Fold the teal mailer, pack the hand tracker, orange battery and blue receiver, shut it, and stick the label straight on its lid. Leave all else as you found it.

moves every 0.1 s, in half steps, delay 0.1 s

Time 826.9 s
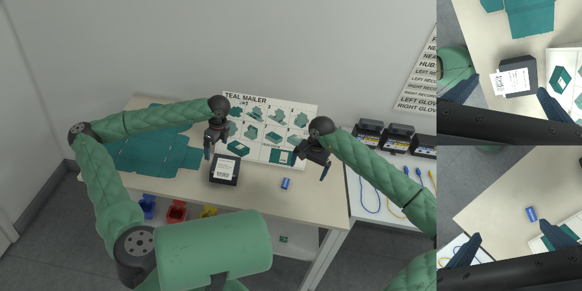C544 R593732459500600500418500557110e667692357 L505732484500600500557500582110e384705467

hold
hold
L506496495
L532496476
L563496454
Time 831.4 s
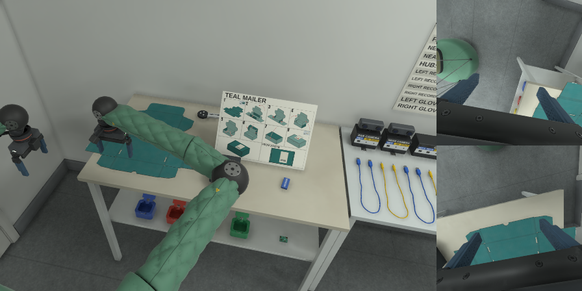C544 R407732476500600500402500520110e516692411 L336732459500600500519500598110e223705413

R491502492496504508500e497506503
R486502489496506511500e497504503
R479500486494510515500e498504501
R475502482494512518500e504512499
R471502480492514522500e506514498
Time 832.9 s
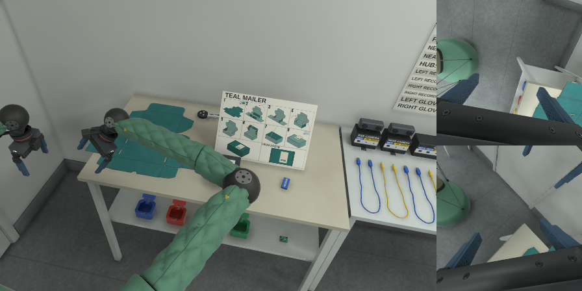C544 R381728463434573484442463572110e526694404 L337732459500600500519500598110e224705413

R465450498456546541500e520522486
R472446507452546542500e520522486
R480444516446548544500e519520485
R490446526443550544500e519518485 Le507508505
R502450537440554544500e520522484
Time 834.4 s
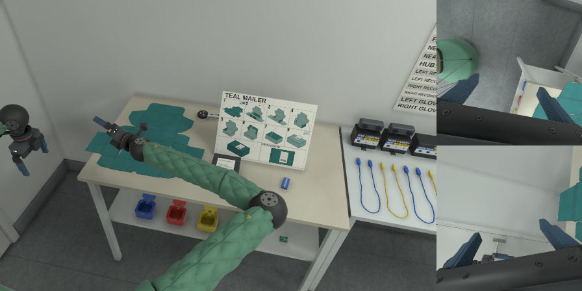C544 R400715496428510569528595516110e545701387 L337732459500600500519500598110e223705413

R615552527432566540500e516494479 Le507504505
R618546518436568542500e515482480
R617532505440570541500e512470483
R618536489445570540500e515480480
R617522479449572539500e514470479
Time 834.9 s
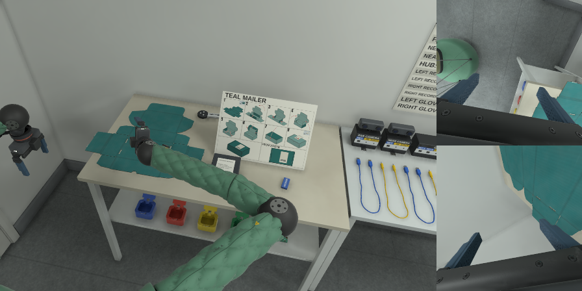C544 R429728501468538587483588456110e551696379 L337732459500600500519500598110e223706413

R612522466452572536500e510468481
R605522455457570533500e509476482
R599512448460572530500e510476484
R594516439462570529500e510478481
R589514432463570528500e509484482
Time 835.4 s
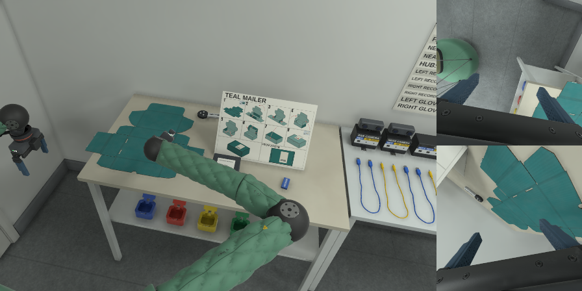C544 R456734491504566575429555456110e555689372 L337732459500600500519500598110e223705413

R578512431465566526500e509494485
R565510434466560525500e507502489
R551510443468552524500
R539508450472544523500
R530506458474536521500
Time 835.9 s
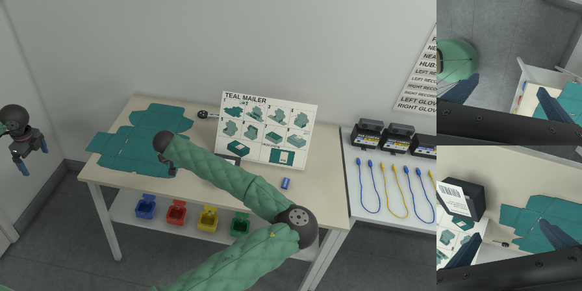C544 R474738475519587545404526489110e559689366 L337732459500600500519500598110e223705413

R524504463476530522500e506522492
R516504469480524519500e505524496
R513504474481522518500e503526500
R509500480484518515500e503518500
R508500481487516516500e500522503
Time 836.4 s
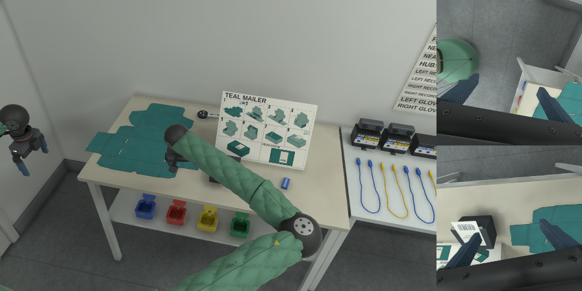C544 R478739467511597523401509509110e561693363 L337731459500600500519500598110e223706413

R506498485487512513500
R506498488490510510500
R502498490494506508500
R502498493497504505500
hold
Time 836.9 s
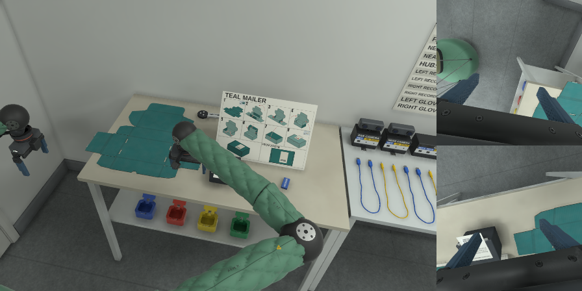C544 R480740464503599514402500518110e562695362 L337732459500600500519500598110e223706413

hold
hold
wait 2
R499494496
R496494495
hold
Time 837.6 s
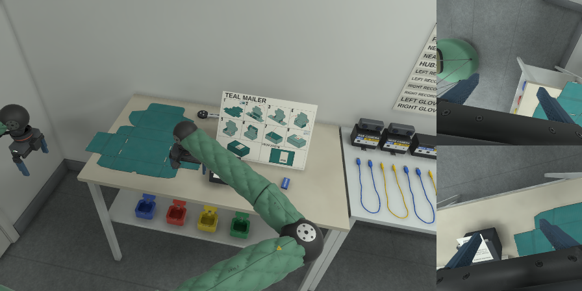C544 R479739464503599514402500518110e562695362 L337732459500600500519500598110e223706413

hold
hold
R504512546500500500460 L518508544503500500470
R507524595500500500460 L533520592
R510536623498500501460 L543530620504500499500
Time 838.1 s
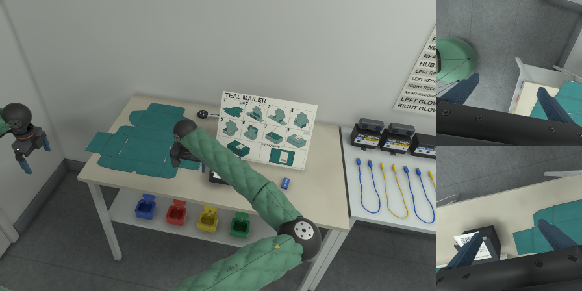C544 R480741472502599514402500518084e559697368 L340733468500600501519499598093e228707418

R510536626500500500460e445516584 L543530622e568514561
R508530617502500499467e442510581 L541526614506500498500e567510557
R507524616 L541522611507500499500e574508559
R509528619 L543524612507500499500
R511532620 L544522617507498499500
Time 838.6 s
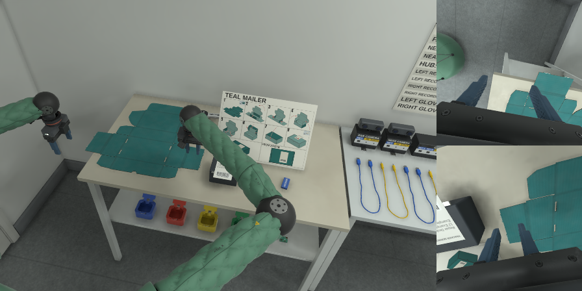C544 R482750504502599513402500518034e545700387 L351741498501600504519496598080e244710431

R511532620e417524585 L542526618507498499500
R509532622e406522590 L543526620507500499500
R509530619e397522592 L542524615507500499500
R509530612e390522587 L542526615507500499500
R506514570e420516560 L542524615507500499500
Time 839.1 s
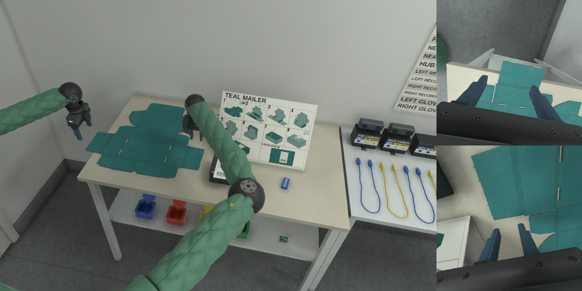C544 R484760535502599512402500518034e523704407 L362749529501600508519492598080e265712444

R503500526 L542522615507500499500
R504494499 L545522615509500498500e618508543
L543520612e629502542
L541524614507498499500e642506539
L540524609507498499500e653504535
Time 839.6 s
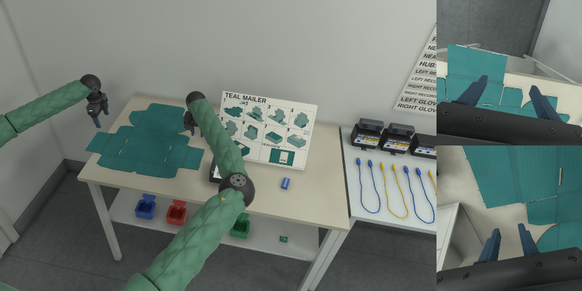C544 R484760539503599514402500518034e521703409 L373756559502599511519488598080e292712453

L526516569
hold
hold
L496492498
hold
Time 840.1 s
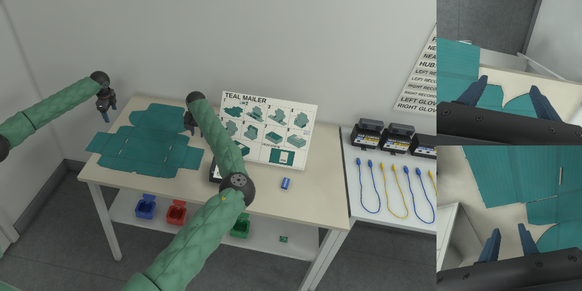C544 R484760538503599514402500518034e521703408 L376758568502599514518486597080e302711455

hold
hold
hold
L496494495
R497494497 L493494495
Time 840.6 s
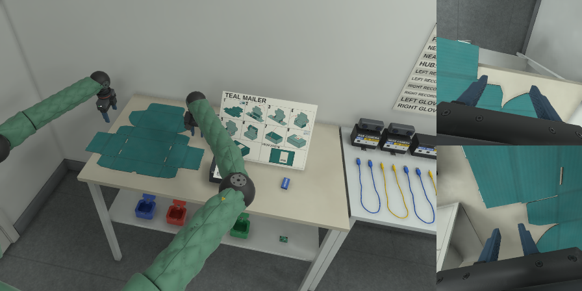C544 R485760539503599514402500518034e521703409 L376759568502599514518486597080e302711455

L493496498
hold
hold
hold
R498536488500502500500 L501536486
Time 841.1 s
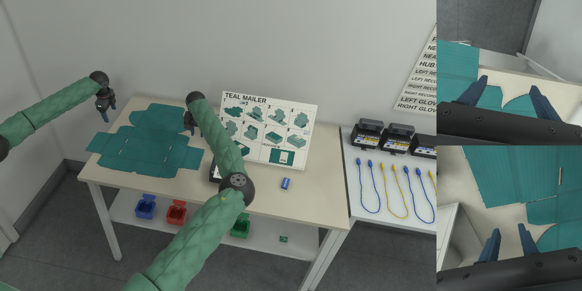C544 R484760539503599514402500518034e521703409 L375759568502599514518486597080e301711455

R498570478 L502570477
R498574478 L501574479
R499544486 L501546486
R496518485 L497518484
R496502483 L495504481e507508499
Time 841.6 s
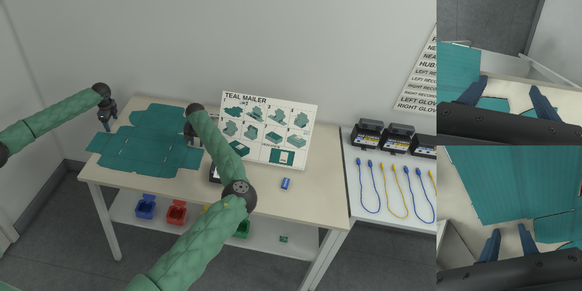C544 R484773535503599513402500519034e524710406 L375772564502599514518486597080e297719454

R494500471 L493500469
R493500457 L491500458500502500500
R490500444e522504482 L490500446
R487500436 L488500438
R485500427 L486500429
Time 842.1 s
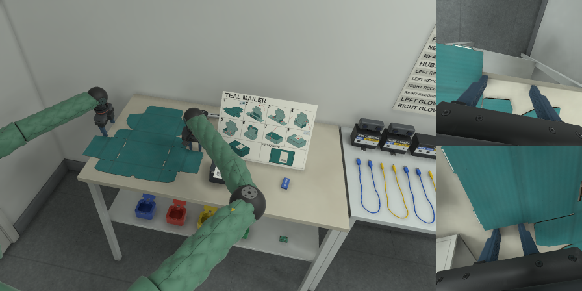C544 R482773524503599514402500519034e532710400 L373772554502599514519486597080e286720451

R485500425 L486500426e455512483
R484500417 L485500422e455510483
R484500417 L485500422e456512481
R485500422 L484500423e459514482
R484500423 L485500425e462512482
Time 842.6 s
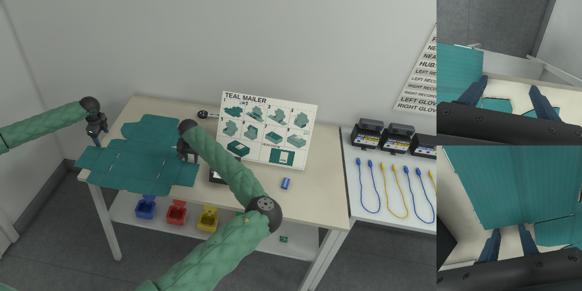C544 R478773505503599514402500519034e543710389 L369772535503599514519485597079e270721445

R485500427 L486500426e465510482
R486500432 L487500433
R488500440 L489500442
R487494449500500500500 L495496453499502498500
R479466455503502500500 L511472466496502495500
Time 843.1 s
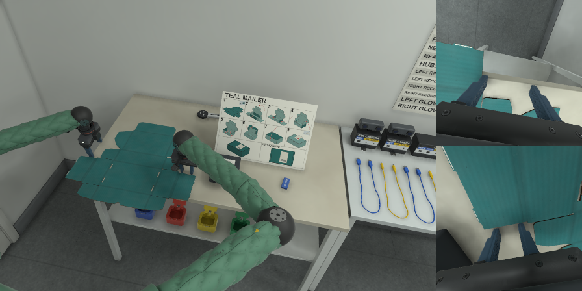C544 R475773489503599514402500520034e550710380 L367772519503599514519486597080e260722440

R465438457509500498500e505478493 L531448475494502492500e512502506
R442446439517500496500e506480492 L560450466491502486500e531500516
R425478417522500495500e508496488 L579480451488502482500e537514517
R416498406522500495500e505510493 L590498442486502480500e542526517
R414500407523500497500e498512501 L590500442485500479500e544532516
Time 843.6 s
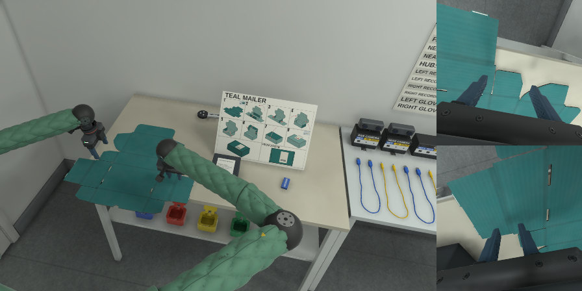C544 R459765471506596529402500520034e553706376 L382765509515599506519491598080e265723442

R413502406525500495500e494514508 L590500442487502477500e543534514
R414500405525500495500e488516517 L588500444488502479500e540536511
R413500403523500494500e479518528 L589506445488502482500e547538513
R412500404523500497500e470520540 L585512452489500483500e549538512
R412500404523498497500e458520550 L566526467494500489500
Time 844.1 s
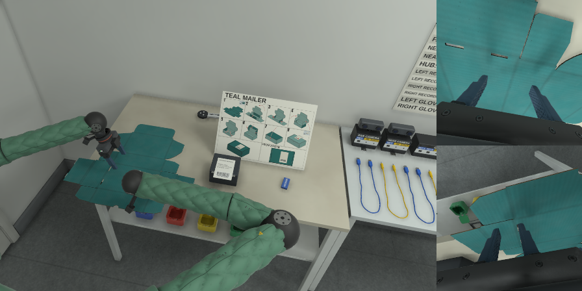C544 R437766447510587549402500520034e550709380 L405767495532595494519499598080e274731445

R413502406523500494500 L543534483
R414514423522500495500 L519534495
R420530446517500496500 L504530499
R454542488e458536540 L499520498
R489548527504500499500
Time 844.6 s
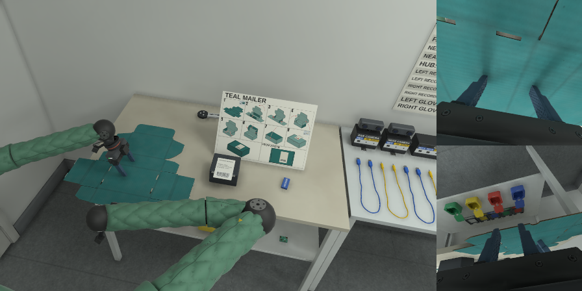C544 R418771431513577563402500520034e535718396 L411772493534594493519500598080e278735446

R510552551
R512544550
R508496535e505492496
R504446520e507462499
R505418522e509452498
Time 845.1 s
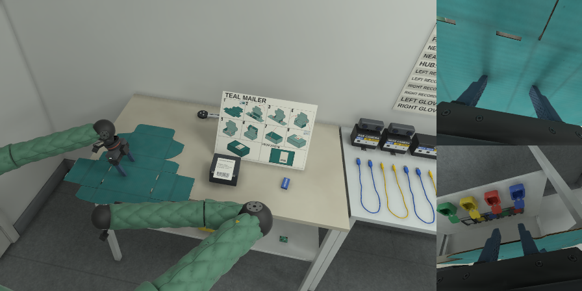C544 R420775441513577563402500520034e536718395 L411772494534594493519500598080e278735446

R507420533e510456497
R511432548e507462496
R514444561e503468497
R515468573500500500500e502480499
R516488577e500494500
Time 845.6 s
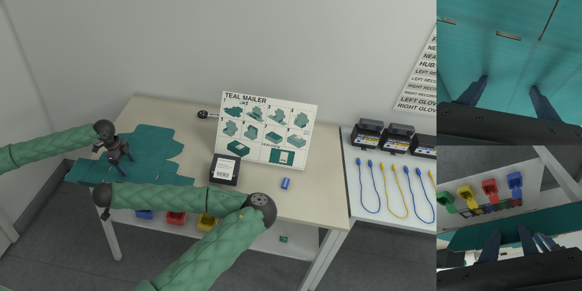C544 R422761454513577563402500519034e537708395 L411772494534594493519500598080e278735446

R518512579e498510501
R516528567e497520503
R511526542
R506504511500500500500
R506462472491502502500
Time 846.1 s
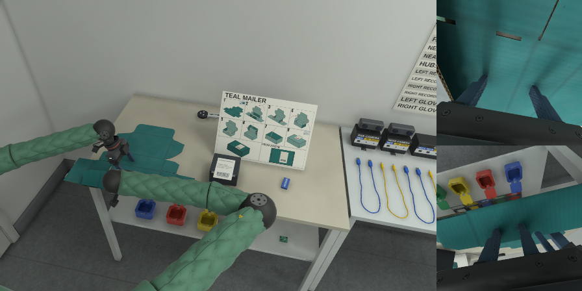C544 R425764467512577563402500519034e537710395 L411772494534594494519500598080e278735446

R510426440481500502500e520460481 L499516496e507514499
R522404425474494506500e537444462 L498492481e500500500
R536410437471484506500 L498470463
R564426471468468508500 L494466435
R587450509469452510500 L490482421
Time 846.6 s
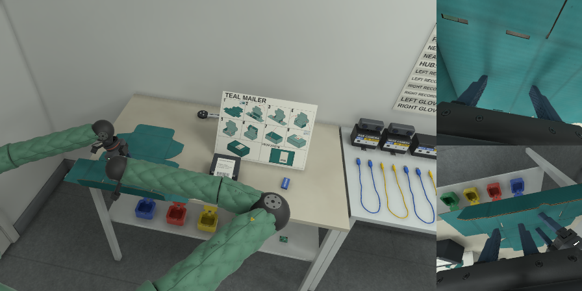C544 R433745455503589545400499508034e548699383 L410769487534594494519500598080e275733445

R605460533469444512500 L489508429
R607466542470440514500 L493526447
R596474545471438516500 L494532474
R586478549472434520500 L497528490
R569484552476430527500e490528516 L496518498e507512499
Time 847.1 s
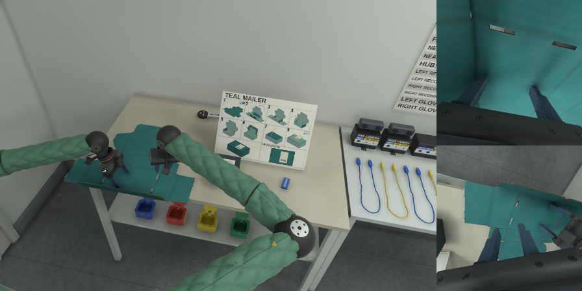C544 R458737465474595514411482458034e559701367 L409772476534594494519499598080e270737442

R550494555478428533500e474536541 Le506506501
R537498558479428538500e456544567
R534498557479428538500e440546585
R534498555479430538500e430538591
R533496550482434535500
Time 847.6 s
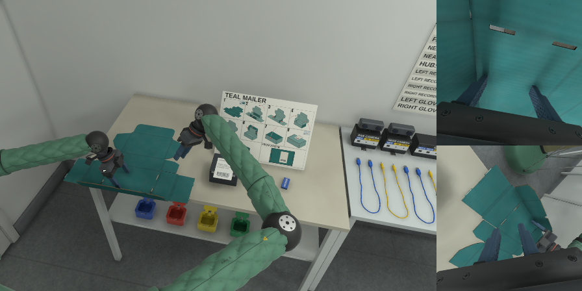C544 R470737480449580470463448423034e549710381 L409772476534594494519500598080e270736442

R521496532488456523500
R506496511496482508500
hold
L500518497
hold
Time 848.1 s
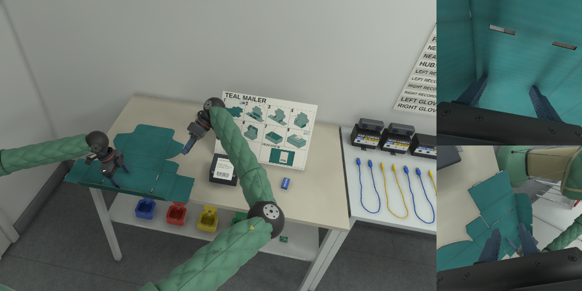C544 R473737484447573456485441421034e543712389 L409772476534594494519500598080e270736442

hold
hold
R497498500
hold
R496498498
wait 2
L499516498507500499500
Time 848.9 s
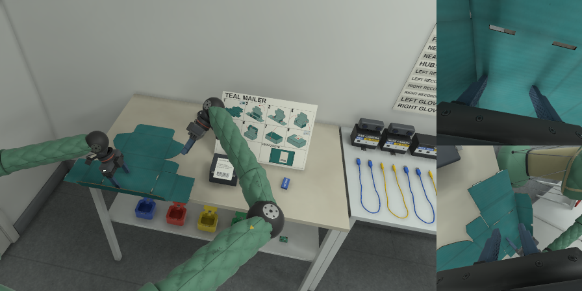C544 R473737484448573456484441421034e542712389 L409772476534594494519500598080e270736442

L499514498519500498500
L499512498527500496500
L499510498535500495500
L499508498541500493500
L499508498543500493500
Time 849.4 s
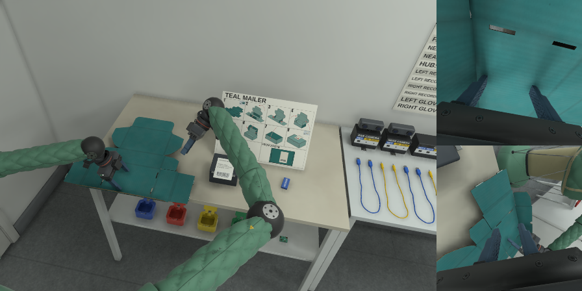C544 R473737484448573456484441421034e542712389 L409771475538591515518477595081e266736440

L499508498545502492500
R497500500 L498506501545502492500
R491508495 L498506501543500493500
R483518488499500498500 L498506501543500493500
R479524484 L500506503542500491500
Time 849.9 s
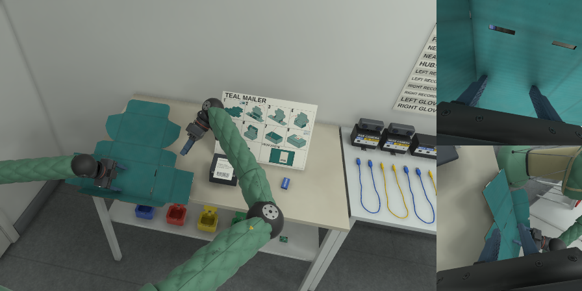C544 R471739483448573456484441421034e542713389 L408769474544577546516443580081e260739436

R479522484502498499500 L500506503542500491500
R479522484502498499500 L498506504536500494500e490530485
R480522485 L499506506532500495500
R487514490 L501508507525500495500
R492504496 L500508510519500498500
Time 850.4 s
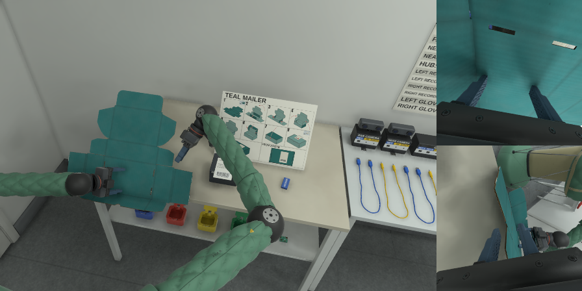C544 R466745480449574456484441421034e543717388 L408768472549558565512422561080e256745432

R482504497e487500516
R466510497e486504514
R457510494499506496500 L500510513
R460508492498514491500 L500510513503498500500
R470496486496524483500
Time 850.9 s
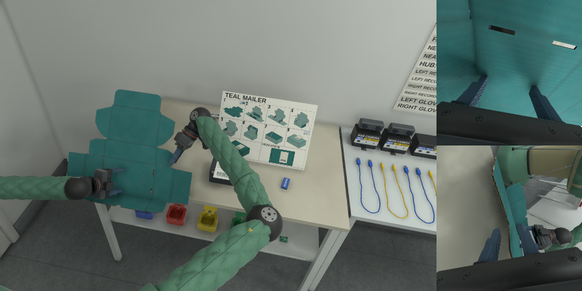C544 R459747479449575457479441422034e542717389 L408768472549556567512420559080e256746432

R482488481495534475500
R486482480496542470500
R488484479496542470500e512462490
R485486481494542471500
R484488480493542469500
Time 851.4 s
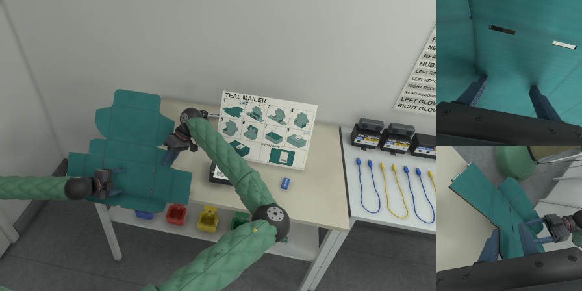C544 R455744474457585470441448438034e547708385 L408768472549556567511420558080e256746432

R481492480494542471500
R479498478496538473500
R486500483498526481500
hold
hold
